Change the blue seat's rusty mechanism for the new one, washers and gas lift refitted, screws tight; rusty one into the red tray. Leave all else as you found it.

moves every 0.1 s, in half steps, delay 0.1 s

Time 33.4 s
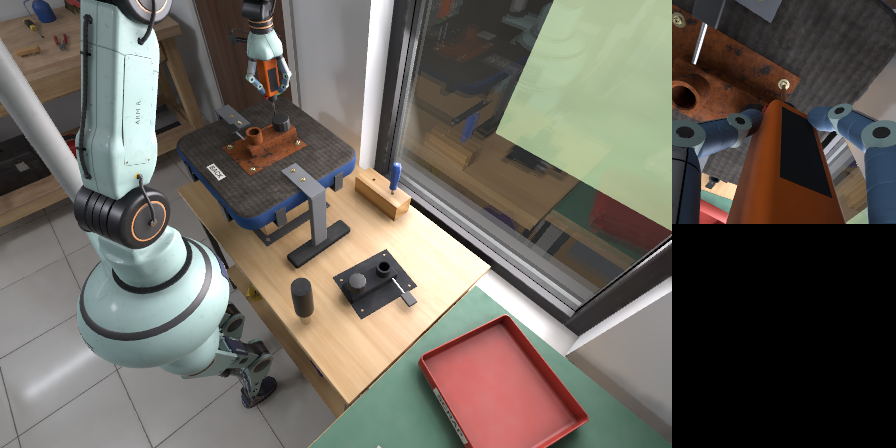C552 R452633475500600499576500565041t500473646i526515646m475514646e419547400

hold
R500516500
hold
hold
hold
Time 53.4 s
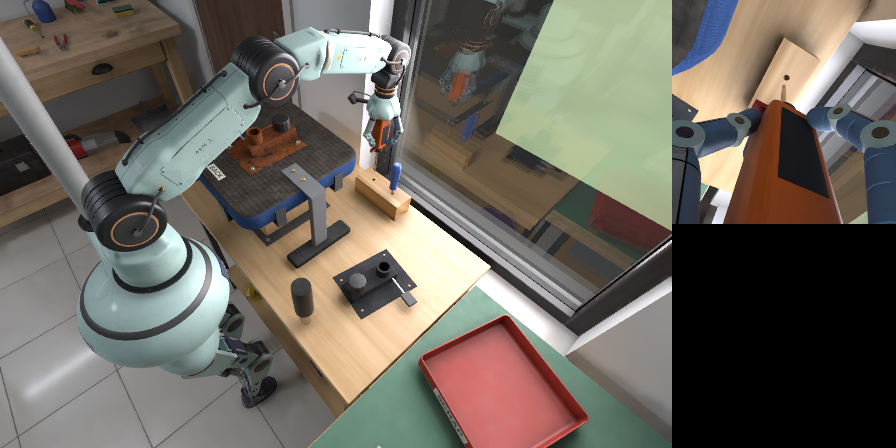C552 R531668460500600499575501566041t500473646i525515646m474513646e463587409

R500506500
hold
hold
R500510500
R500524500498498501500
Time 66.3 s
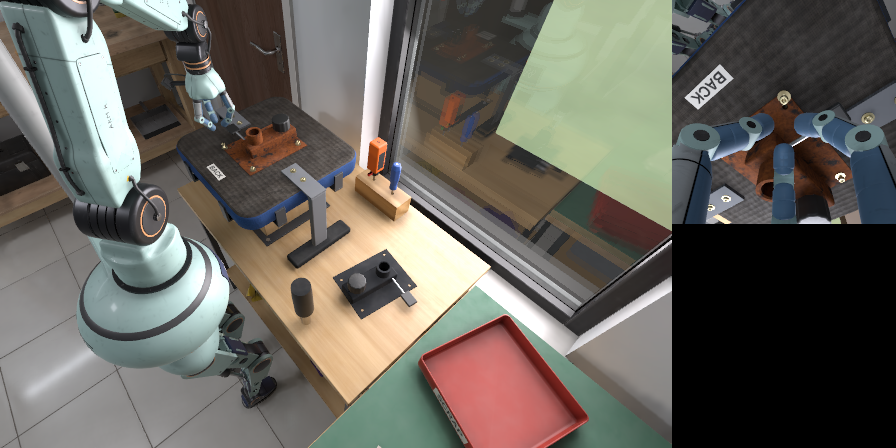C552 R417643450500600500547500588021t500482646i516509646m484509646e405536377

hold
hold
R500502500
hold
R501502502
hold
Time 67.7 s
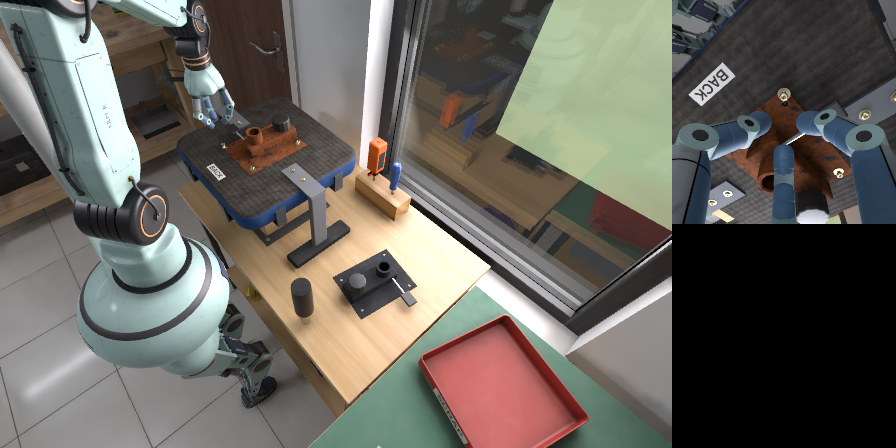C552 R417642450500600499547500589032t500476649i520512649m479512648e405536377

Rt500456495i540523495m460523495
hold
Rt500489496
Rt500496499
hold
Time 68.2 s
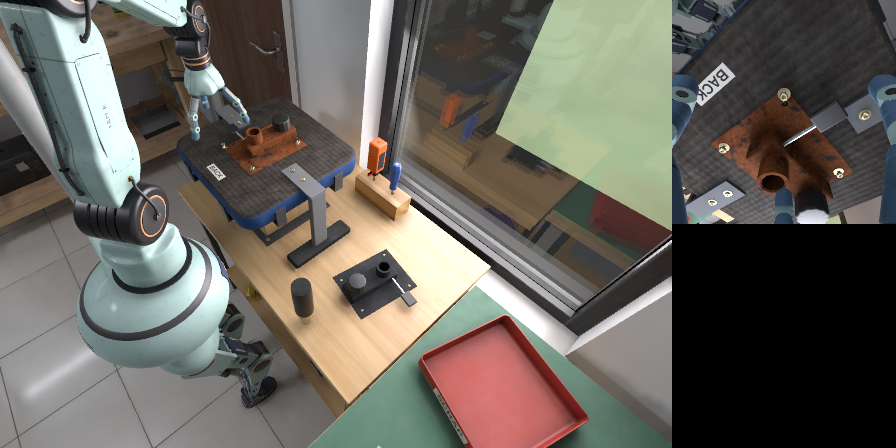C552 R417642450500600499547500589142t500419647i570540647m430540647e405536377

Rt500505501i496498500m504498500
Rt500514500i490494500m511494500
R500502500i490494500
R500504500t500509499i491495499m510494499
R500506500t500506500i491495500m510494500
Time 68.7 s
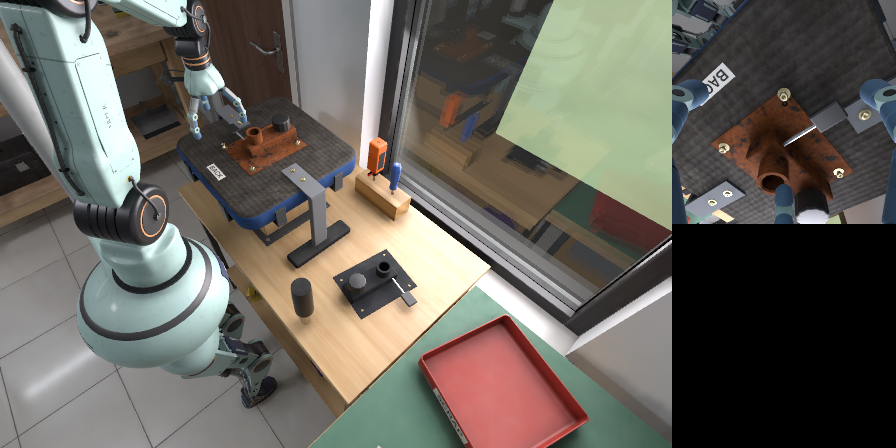C552 R417643450500600499547500589126t500430647i562535647m439536647e405536377

Rt500505500i490495500m510494500
R500504500500498500500t500505500i490494500m511494500
R500506500t500506500i490494500m510494500
R500506500t500507500i490494500m511494500
R502506499t500508500i490494499m511494497
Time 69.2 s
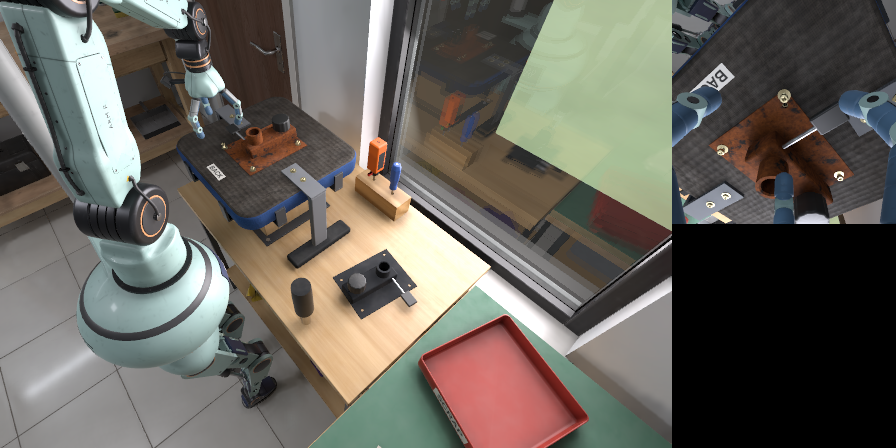C552 R417644450500600499546500589097t500439647i547527647m454527646e405536378

R502506499t500509500i490494495m510494493
R500508500500498500500t500509500i490494490m511494488
R500508500t500509500i489494487m510494489
R500508500t500511494i490494491m510494493
R500508500t500512490i490495495m509494497
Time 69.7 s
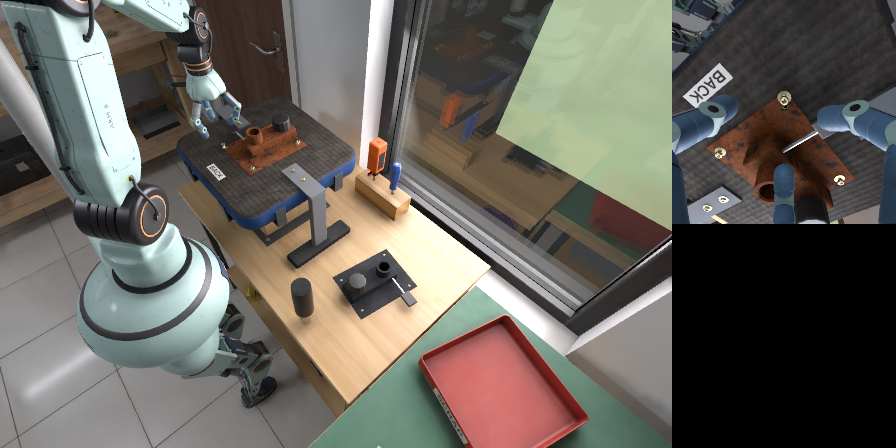C552 R417646450500600499545501589062t500452647i531518637m471517635e405537379

R500508500t500512488i491495499m510494499
R500510500500498500500t500512491i490494499
R502510499t500509495i496497500
R502510499t500507498i495497500m504498500
R500510500t500505500
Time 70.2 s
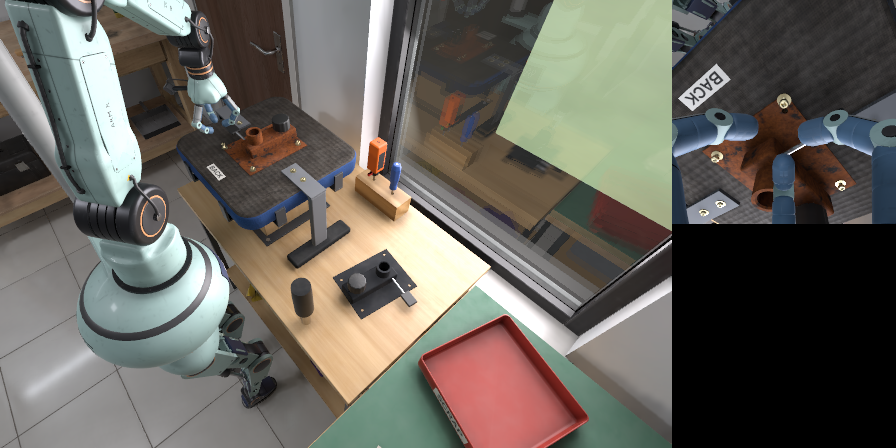C552 R417648450500600499544500590029t500471633i517510633m483510632e406537380

R500510500t500505500
R500510500t500507500
R500510500
R500512500t500505500
R500512500t500501499i497498498m503499498
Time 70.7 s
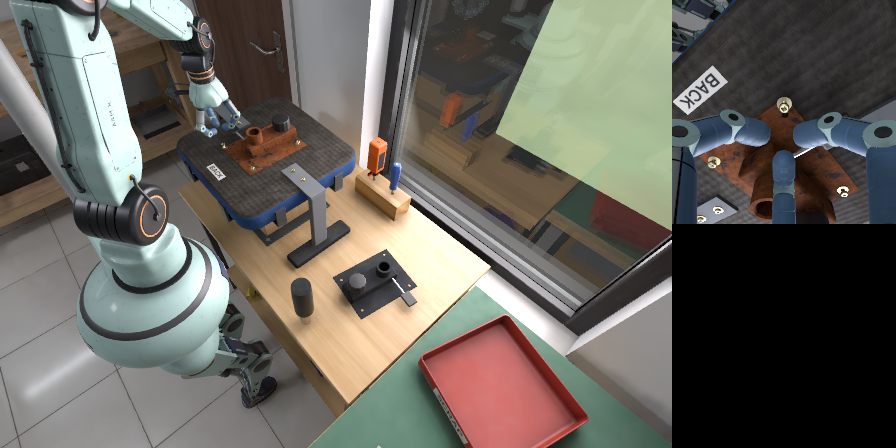C552 R417651450500600499544501590019t500481633i515508633m486508633e406538382

R500510500t500502500i500500499m499500500
R500510500t500501500i501500500m499500500
R500512500
R500512500
R500512500
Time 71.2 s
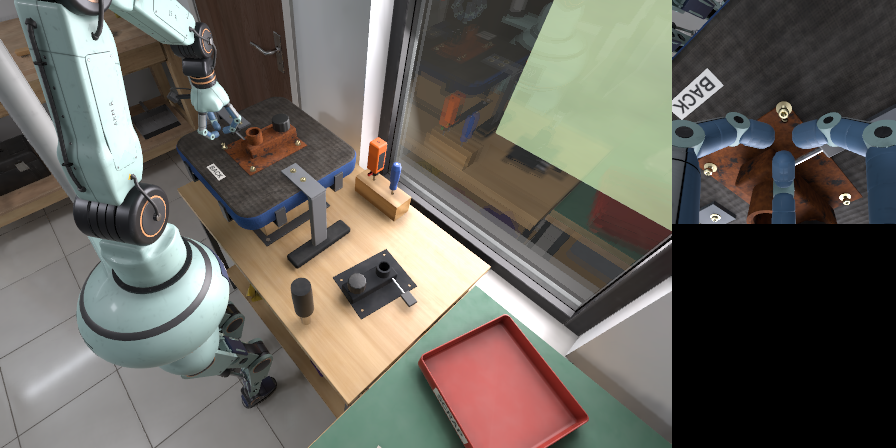C552 R417654450500600499544501590017t500483632i514508632m486508632e406538384

R500510500
R500510500
R500510500
R500508500
R500508500
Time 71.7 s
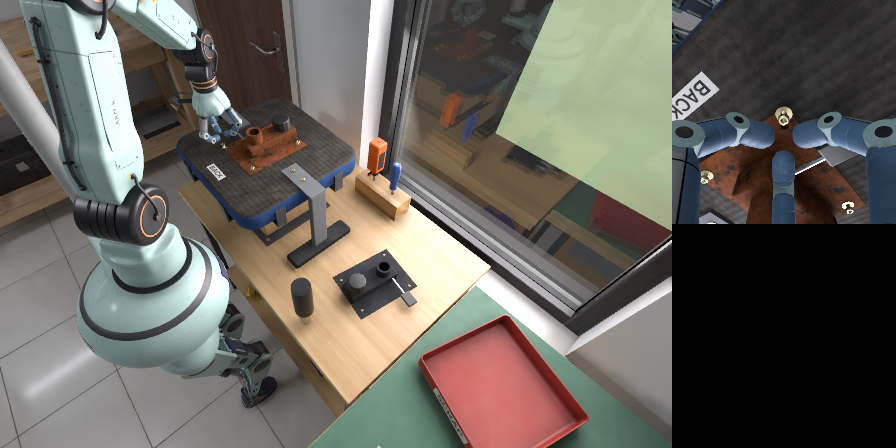C552 R417657450500600499544501590017t500483632i515508632m486508632e407539386

R500508500
R500508500
R500508500
R500506500
R500506500
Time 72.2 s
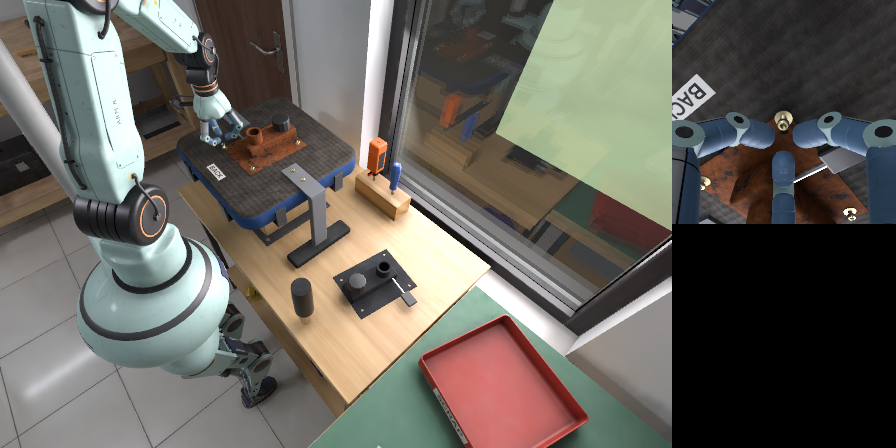C552 R417659450500600499544501590017t500483632i515508632m485508632e407539387

hold
R500502500
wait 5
R499498498
hold
hold
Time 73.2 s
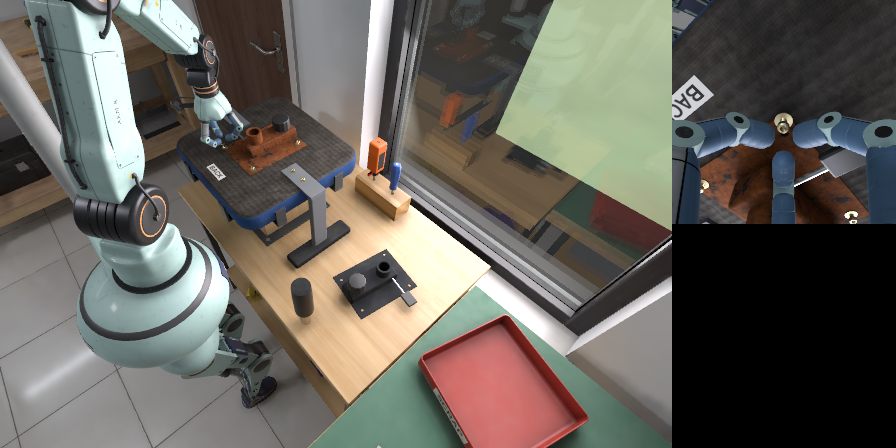C552 R417660450500600499544501590017t500483632i515508632m485508632e407539387

hold
R501514502
R500526500
R500526500
R500522500
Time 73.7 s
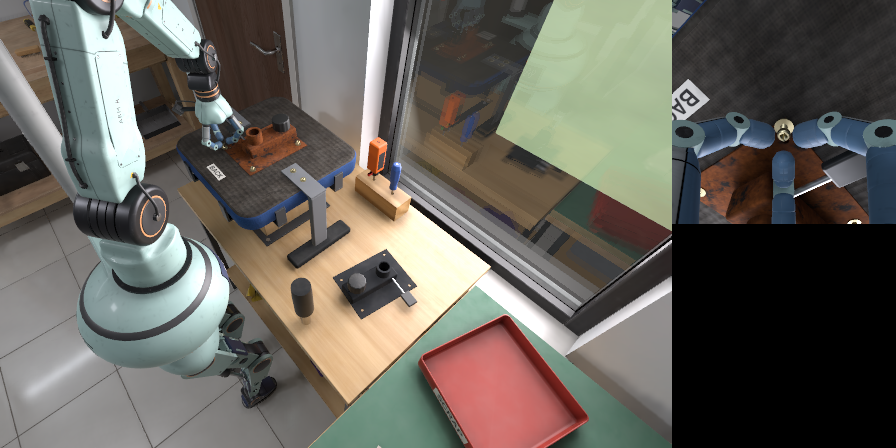C552 R417664450500600499544501590017t500483632i515508632m485508632e407540389

R500522500
R500520500
R500512500
hold
Rm499501502
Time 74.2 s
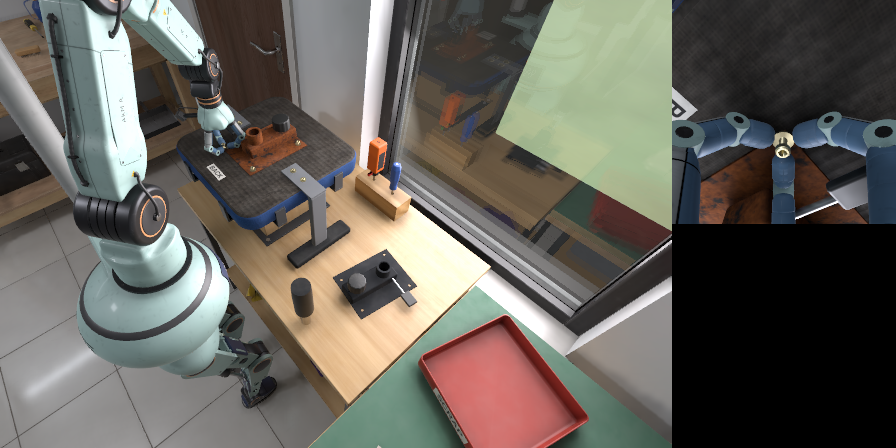C552 R417668450501600499544500590017t500483632i515508632m486508631e408542393

hold
Rt500505500i496498500m502499502
hold
Rt500505500i496498500m503499502
Rt500500499i499500499m499501501
Rt500502498i497498498m501499499
Rt500504497i494497496m504497498
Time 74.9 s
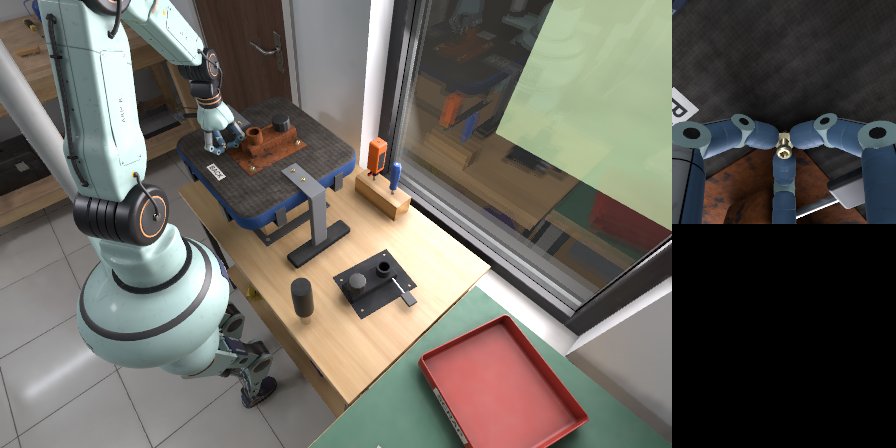C552 R417668450501600499544500590012t500486633i512507633m488507632e408542393

Ri495497497
Rm504498498
Rt500503498i497498499m503498499
Rm503498498
hold
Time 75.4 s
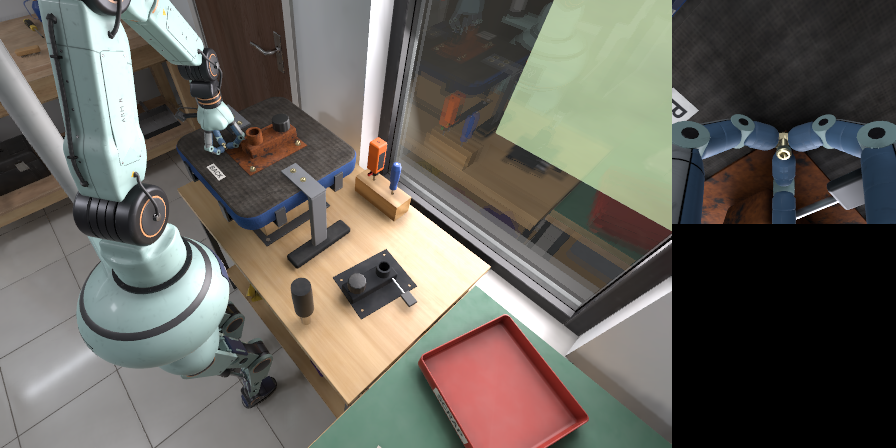C552 R417668450501600499544500590011t500487632i511506631m488507631e408542393

hold
hold
hold
hold
hold
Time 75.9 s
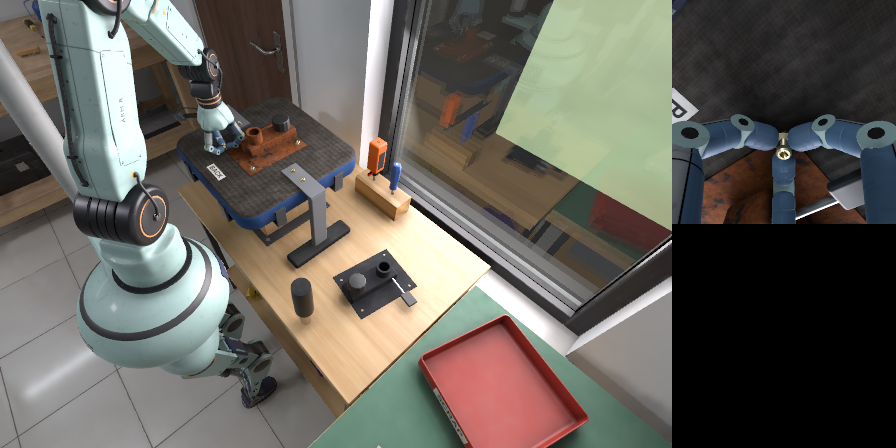C552 R417668450501600499544500590010t500487632i511506632m488507631e408542393

hold
hold
Ri498499499
hold
hold
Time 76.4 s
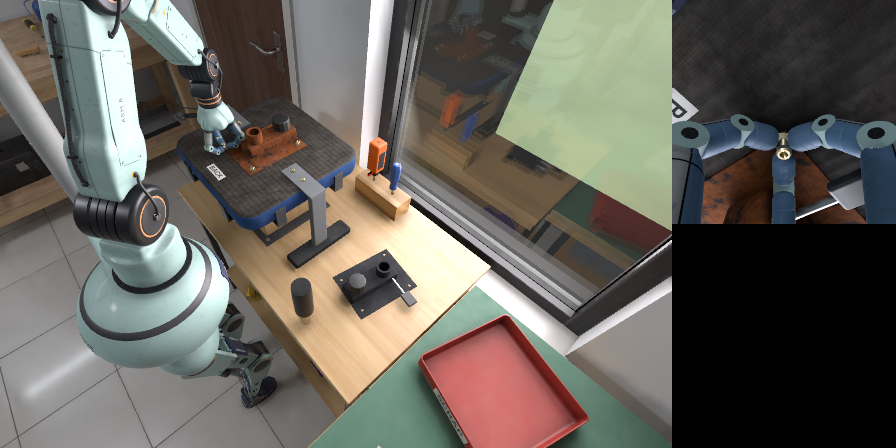C552 R417668450501600499544500590010t500487632i511506632m488507631e408542393

hold
R500494500
R500484500
R501476502
R500470500t500501499i499499500
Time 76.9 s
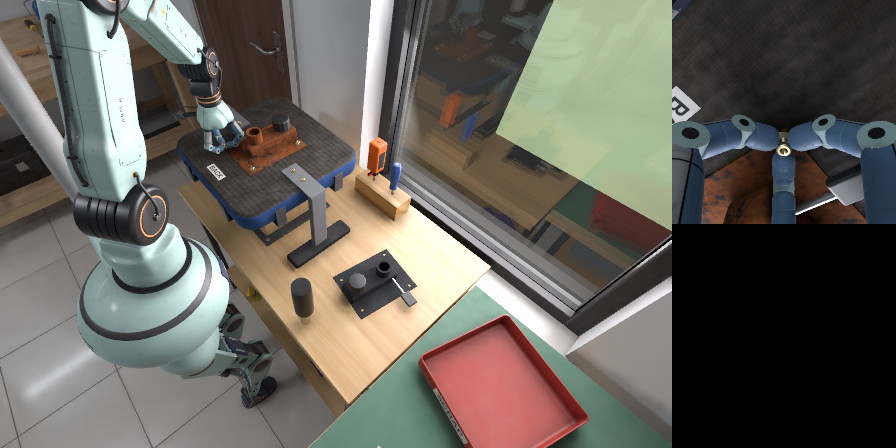C552 R417666450501600499544500590010t500487632i511506632m488507631e408541391

R502454493
R510440483
R528448451500498500500
R544464421t500502499i498500499m503498498
R555474408500498500500
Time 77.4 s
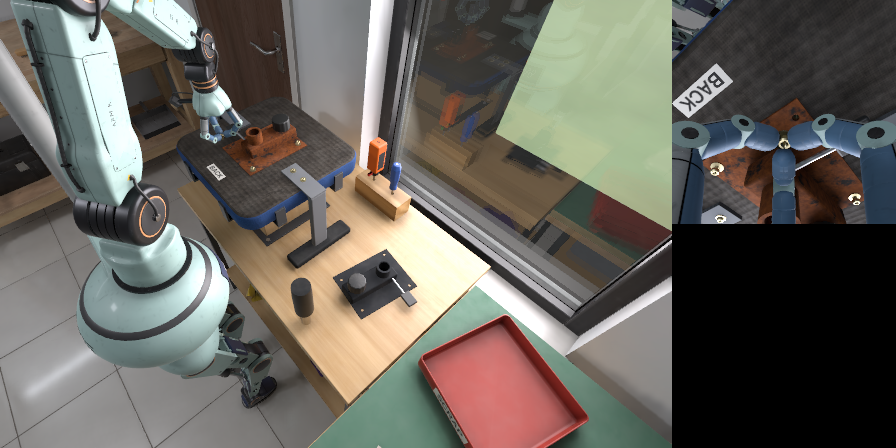C552 R420654445500600500544500590010t500487632i511506632m488506631e406537379

R559482407500496500500m503497497
R564494411i498499499
R572502415498498499500
R577512420498498499500
R580520423498496499500
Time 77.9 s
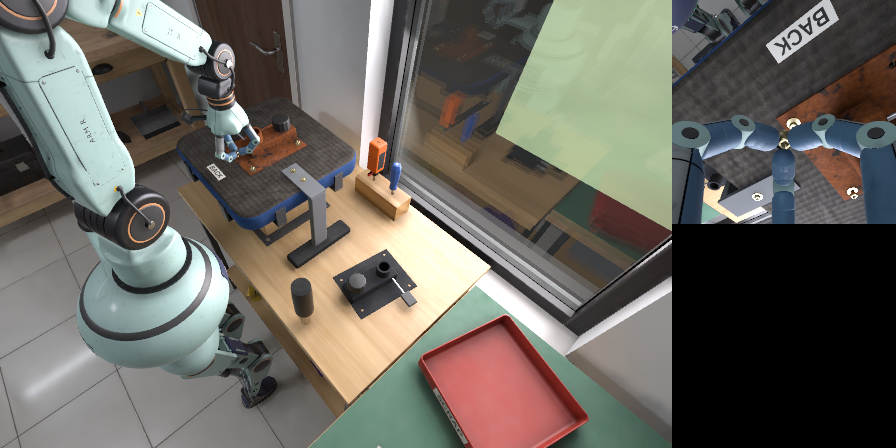C552 R436650421500600501541499591010t500487632i511506632m488506631e403534362

R583524425
R583524427498498499500
R581526427498498499500
R582528429498496499500
R581538434
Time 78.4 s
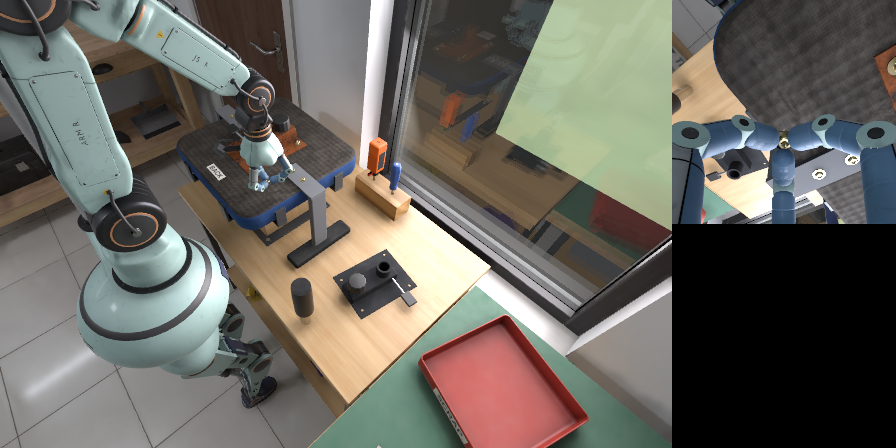C552 R458656401499600500539500592010t500487632i511506632m488506631e406534364

R580550438499498498500
R575564448499498498500
R569576456497496497500
R563586466
R559590473499498498500
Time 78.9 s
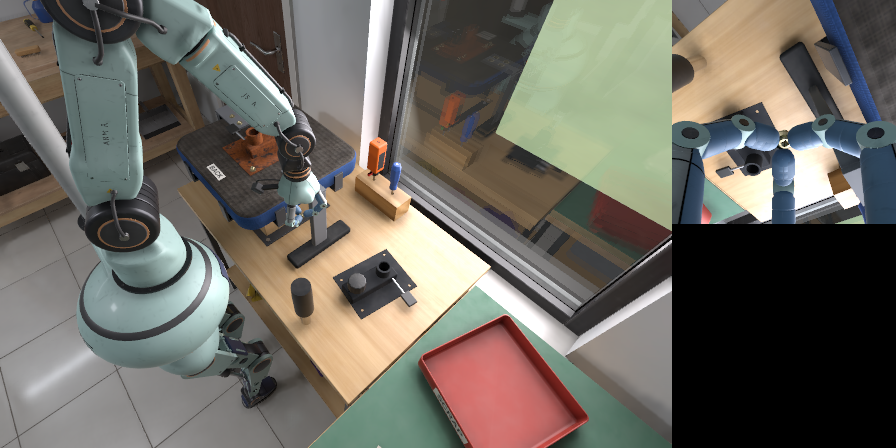C552 R478671385499600500536500593010t500487632i511506632m488506631e428540370

R556594476499496498500
R556596476
R556596476499498498500
R554596477499498498500
R547592481499498498500
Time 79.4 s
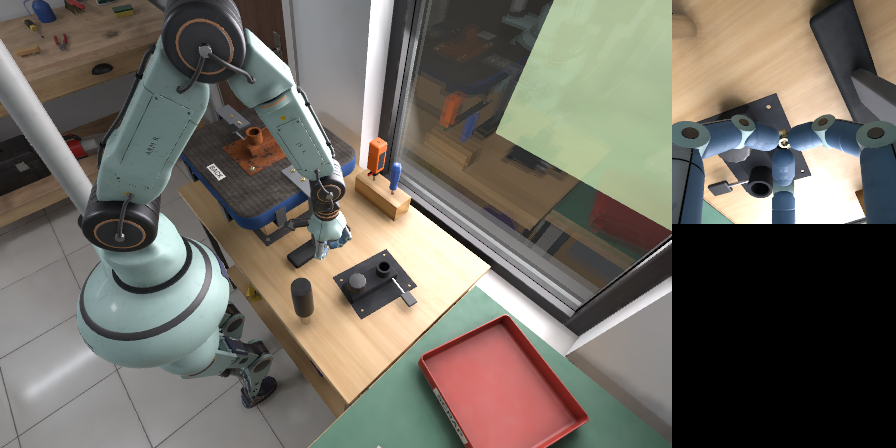C552 R494695378499600500534501594010t500487632i511506632m488506631e455556373

R539584483501498498500
R522572490
R507558496
R502532499
R500512500m504498497
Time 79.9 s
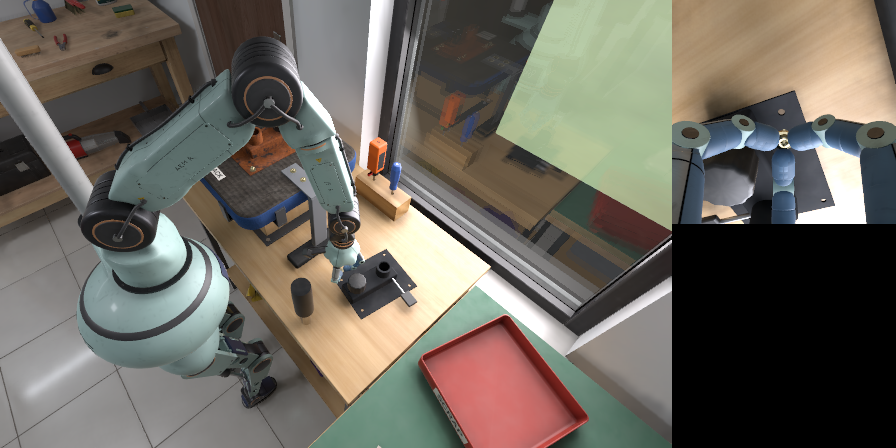C552 R502716374500600500533500595010t500487632i511506632m488506631e471573372

Rt500501500
Rm503498498
Ri499500499
hold
R500502500
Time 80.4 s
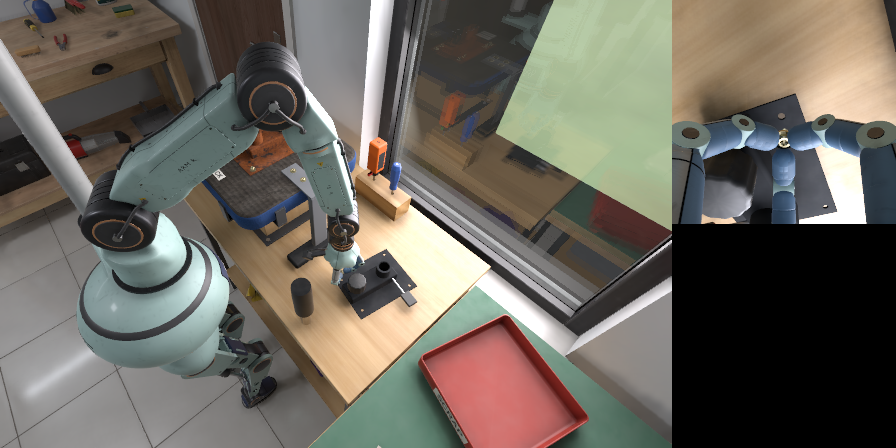C552 R502718374500600500533500594010t500487632i511506632m489506631e472574373

R502514499
R506526498
R503528497
R503524497
R500520500
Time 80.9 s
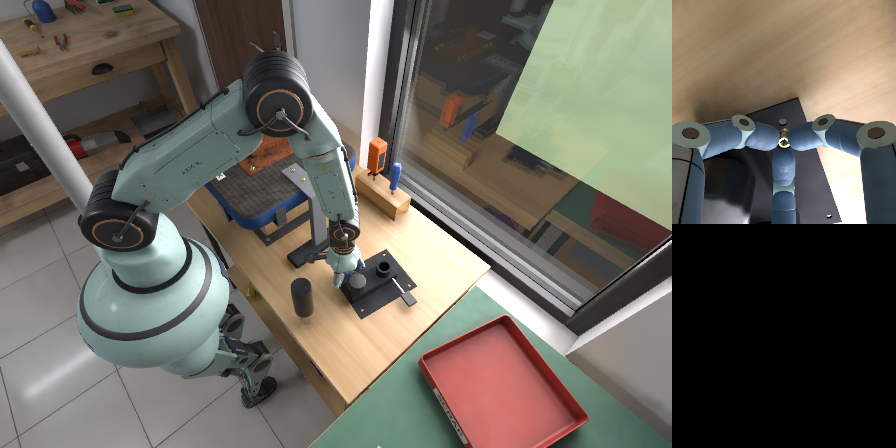C552 R503722374500600500533500595010t500487632i511506632m489506631e474577373

R500516500
R500512500
R500510500
R500510500
R500510500
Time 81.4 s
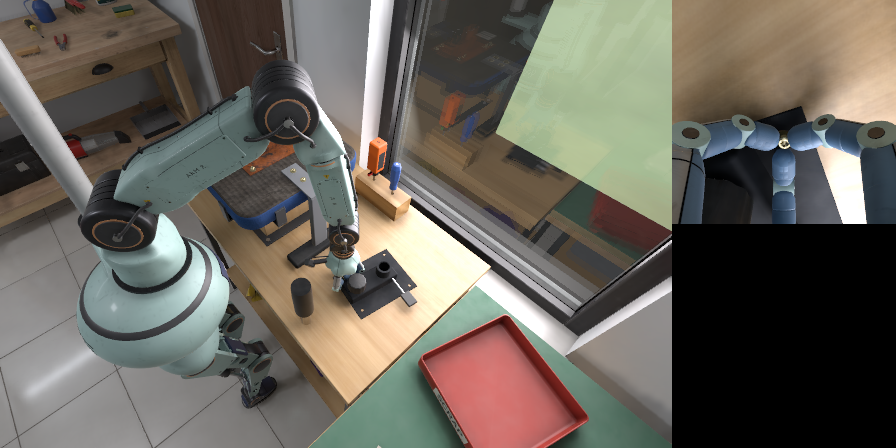C552 R503726374500600500533500594010t500487632i511506632m489506631e477581373

R500506500
R500504500
hold
hold
R500502500t500502499i498500499m504497497
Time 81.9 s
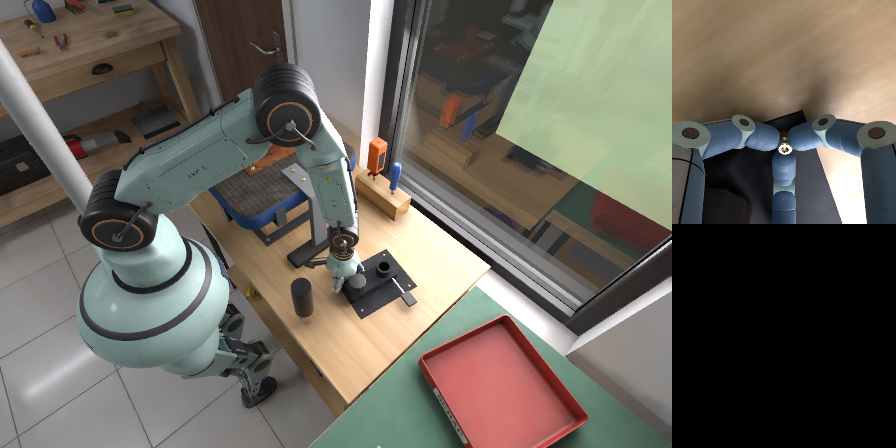C552 R503727374501600500533500594010t500487632i511506632m489507631e477582373

R500500500t500501500m503498498
Ri499500500m501499499
Rt500499500i501501500m499501500
Rt500496500i503502500m497502500
Rt500495500i505502500m496502500
Ri504502500m497501500
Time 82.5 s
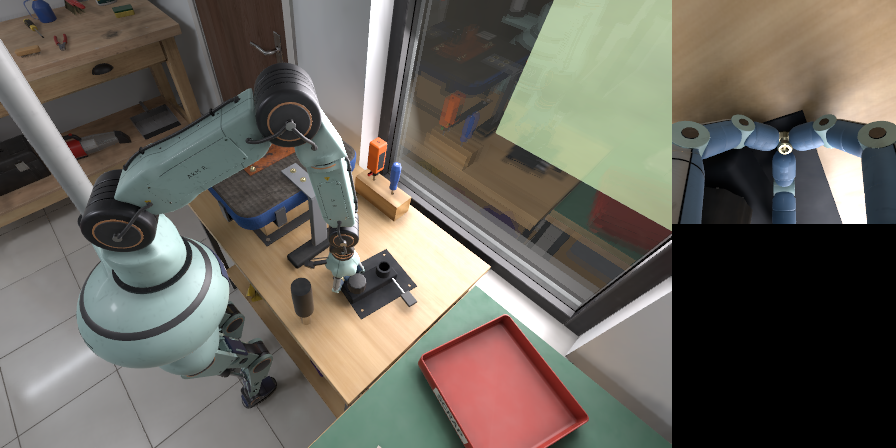C552 R503727374500600500533500594012t500486632i512507632m488507631e477582373

Rt500497500
hold
hold
hold
R500484500
R500464500t500500501m498501502
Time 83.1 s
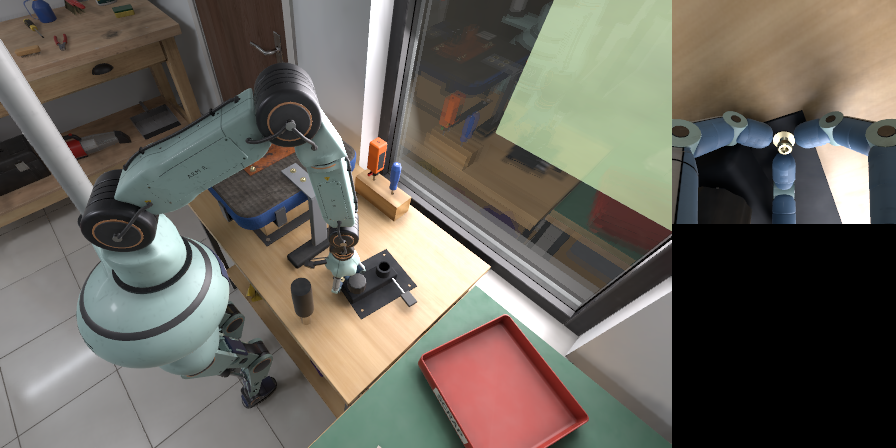C552 R503727374501600500533500595020t500481632i516508632m485508631e477582373

R500446500t500502500i497499499m501500500
R501434502t500504498i495498497m504498498
R500418515t500501500i499500500m501500500
R497402526498502501500t500499501i502501502m499501502
R497398534498504501500
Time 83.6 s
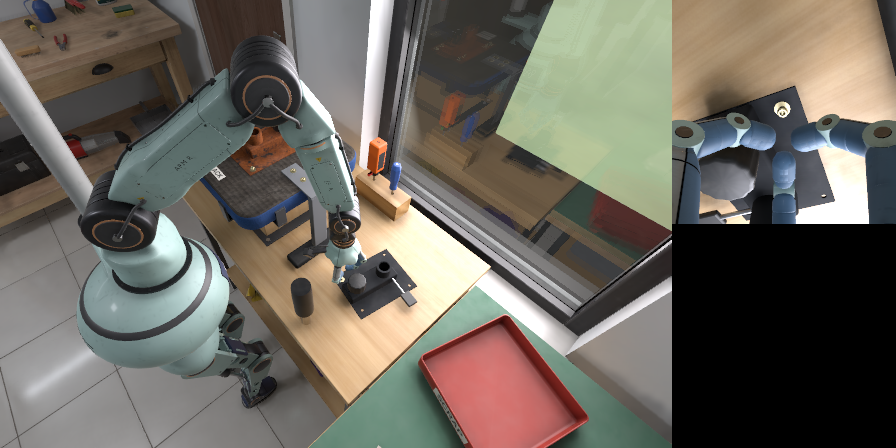C552 R503712375501600500533500594015t500484631i513507630m487508630e469569372

R496400538
R497398540501504502500
R497400540
R497400542501504502500
R494402545
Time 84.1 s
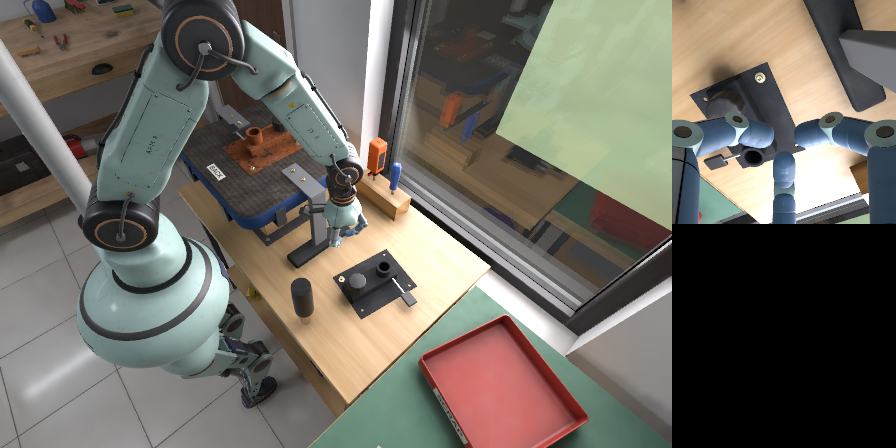C552 R502684385501600500536500593019t500482632i515509633m485509633e450552374

R488408553500504500500
R481418564
R469430575501504502500
R459446582501504502500
R452462588500504500500
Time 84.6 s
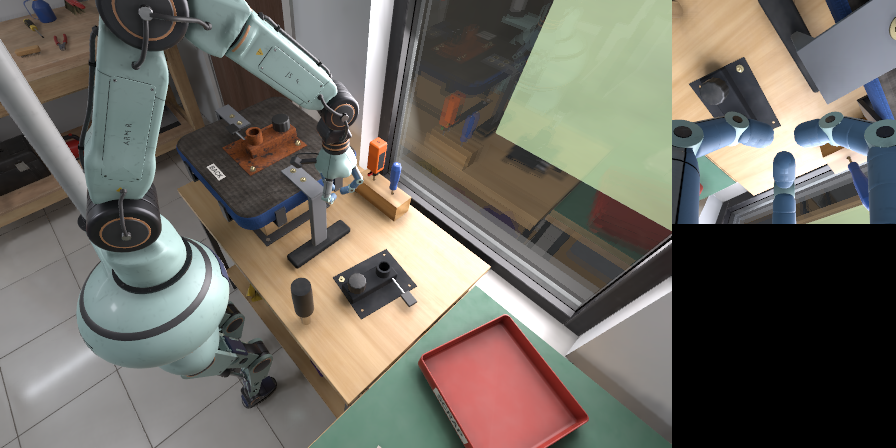C552 R497660401501600499539500592019t500482632i515509633m485509633e434543375

R447472592
R445474592501504502500
R445474592
R447476592502504501500
R446476594
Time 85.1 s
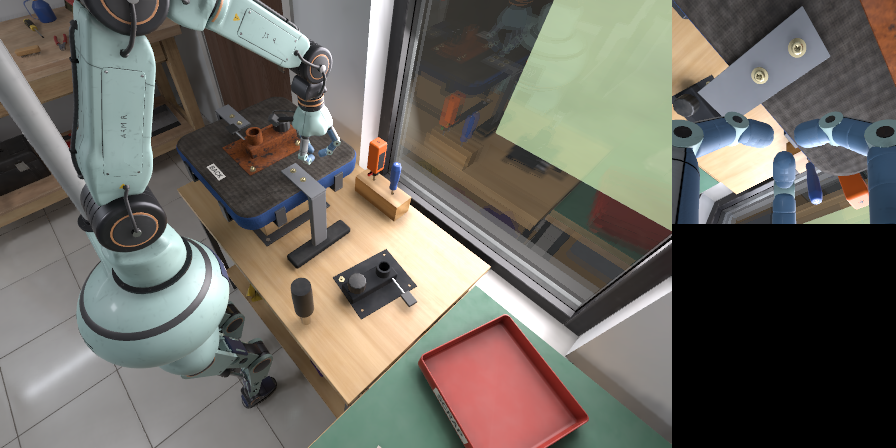C552 R483651426501600499543501591019t500482632i515509633m485509633e426541381

R447476592501502502500
R447476592501504502500
R447474592502504499500
R447474592502504499500
R445476592
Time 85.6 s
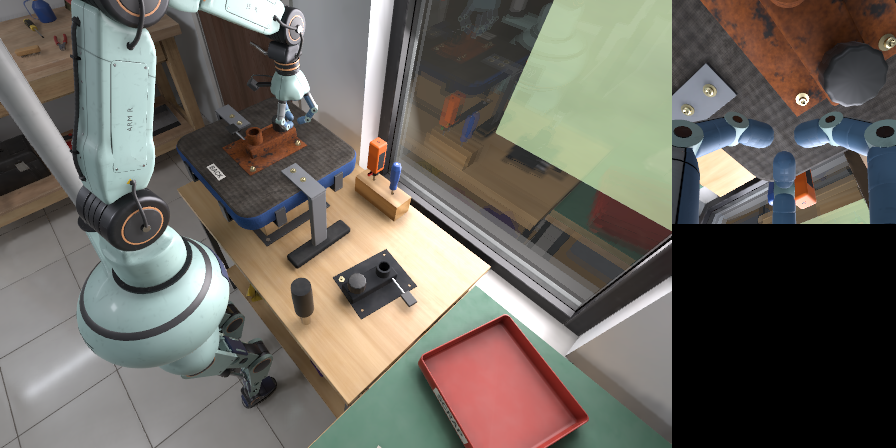C552 R468644451501600499546501589019t500482632i515509633m485509633e422543389

R446484590501504502500
R451514578
R458550564502504501500
R472570539
R484576517502502499500
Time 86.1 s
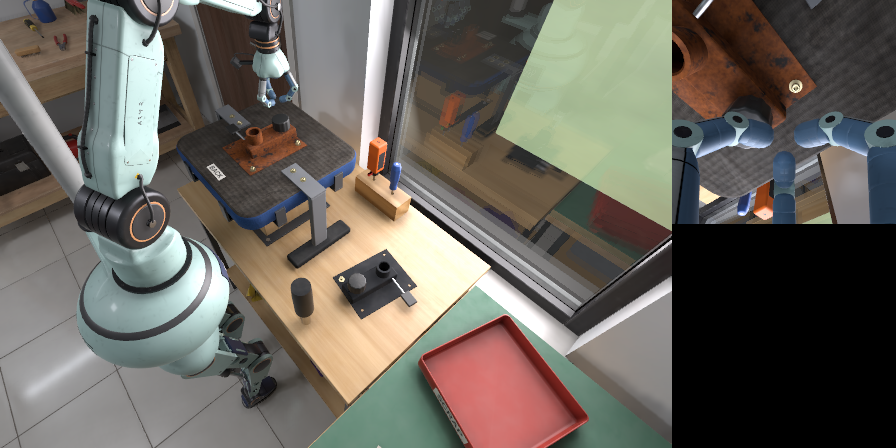C552 R454645473500600499549501587019t500482632i515509633m485509633e421549402

R493568504
R498554501
R500530500
hold
hold
